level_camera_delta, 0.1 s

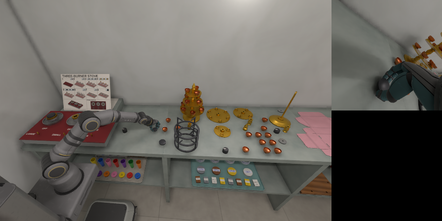R -118 801 806, 0 100 0, 67 0 74, 29, tips 13 18 104, 18 59 105, 3 60 105. Base. Camera 1678, -3 61 79, 100 4 0

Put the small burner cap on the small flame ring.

R499481500500500500485t501513497i499491498m500493498
